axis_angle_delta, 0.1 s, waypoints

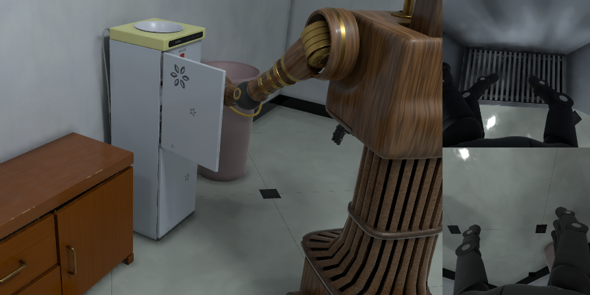R 580 -237 457, 0 0 -100, 0 100 0, 126, tips 0 -75 145, 23 74 147, 0 74 147, -23 74 147. L 732 546 535, 40 42 -82, 71 -70 -2, 53, tips 0 32 145, 23 -103 128, 0 -39 147, -23 -104 128. Camera -1276 932 1349, 87 -27 -42, -26 -96 7

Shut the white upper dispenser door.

right position: -0.1 0.0 0.0
left position: -6.0 -7.2 0.1; gripper: 5.4; thumb: 0.0 0.1 0.0; index: 0.0 0.0 0.0; middle: 0.0 0.0 0.0; ring: 0.0 0.0 0.0
